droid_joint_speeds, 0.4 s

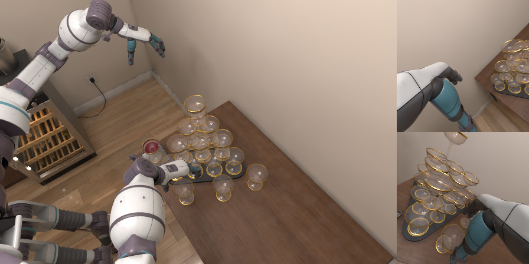R joints 121 42 -116 128 -136 65 -90, 605 -56 168, 0 0 -100, 98 20 0, 110, tips 21 -7 153, 30 123 155, 6 123 155. L joints 62 71 -13 118 69 -91 31, 620 445 406, 0 0 -100, -100 0 0, 119, tips 21 13 152, 30 -130 154, 6 -130 154. Torso joints 496. Camera 644 -530 1123, 8 58 -81, 95 -29 -11

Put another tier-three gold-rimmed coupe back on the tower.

[-0.12, -0.02, -0.04, -0.05, -0.15, -0.03, 0.06, 0.08, 0.000, 0.000, 0.000, 0.000, 0.000, 0.000, 0.000, 0.000, 0.000, -0.01, 0.00, 0.00, 0.00, 0.00, 0.00, 0.00, 0.00, 0.000, 0.000, 0.000, 0.000, 0.000, 0.000, 0.000, 0.000, 0.000, 0.001]
